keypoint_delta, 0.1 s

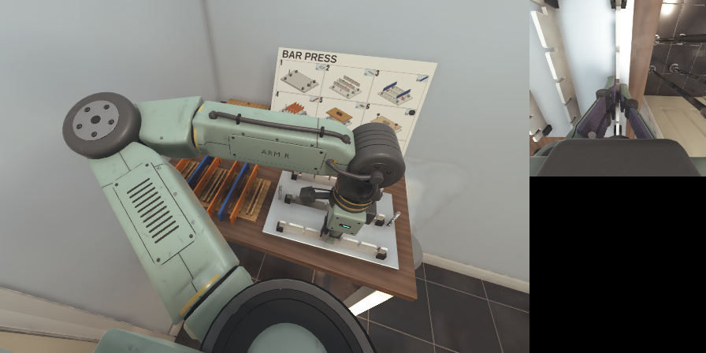R 148 455 216, 0 100 0, -29 0 -96, 4. Base. Head 14 50. Camera 1344, 0 76 65, 100 0 0

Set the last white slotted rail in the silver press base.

R500501500503500510497500490 B500500500
